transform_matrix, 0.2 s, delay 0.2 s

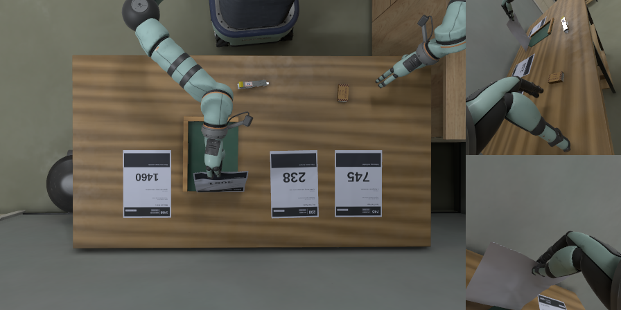R 797 -222 191, 57 4 -82, 77 -37 52, 0, tips 12 32 106, 14 42 105, 6 37 60. L 555 310 87, 0 -1 -100, -57 82 -1, 81, tips 13 10 103, 18 -88 104, 3 -89 105. Base. Camera 743 -198 1313, 1 2 -100, 10 100 2
right matrix: 0.281 0.771 0.572 0.797 0.929 -0.367 0.038 -0.222 0.239 0.521 -0.819 0.191; gripper: 0.000; thumb: 0.012 0.032 0.106; index: 0.014 0.042 0.105; middle: 0.006 0.037 0.060
left matrix: -0.824 -0.567 0.002 0.555 -0.567 0.824 -0.005 0.310 0.001 -0.006 -1.000 0.087; gripper: 0.081; thumb: 0.013 0.010 0.103; index: 0.018 -0.088 0.104; middle: 0.003 -0.089 0.105
base: 0.000 0.000 0.000

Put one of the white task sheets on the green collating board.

right matrix: 0.272 0.747 0.607 0.748 0.931 -0.364 0.032 -0.217 0.245 0.556 -0.794 0.129; thumb: 0.013 0.039 0.105; index: 0.015 0.039 0.104
left matrix: -0.824 -0.567 0.001 0.555 -0.567 0.824 -0.005 0.310 0.002 -0.005 -1.000 0.087; index: 0.018 -0.090 0.104
